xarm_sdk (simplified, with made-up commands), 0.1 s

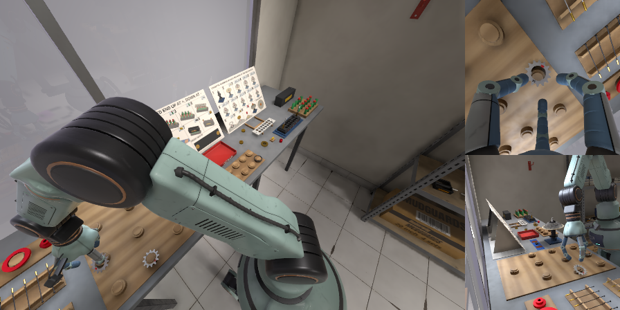R 439 358 75, 5 22 -97, 94 31 11, 53, tips 0 -34 146, 30 17 147, -30 17 147. Base. Camera 22 149 673, 42 -52 -74, -77 -63 0
arm.set_servo_cartesian([438.8, 357.8, 74.7, 173.3, -11.3, 109.4])
arm.set_gripper_position(314)
arm.move_thumb(0.0, -34.4, 146.5)
arm.move_index(29.6, 17.0, 146.7)
arm.move_middle(-29.6, 17.3, 146.6)
base.move(0.0, 0.0, 0.0)

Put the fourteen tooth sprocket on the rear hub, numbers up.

arm.set_servo_cartesian([435.1, 364.6, 72.9, 174.5, -3.8, 103.2])
arm.set_gripper_position(315)
arm.move_thumb(0.0, -34.5, 146.3)
arm.move_index(29.6, 17.1, 146.6)
arm.move_middle(-29.7, 17.3, 146.6)
base.move(0.1, 0.1, 0.0)
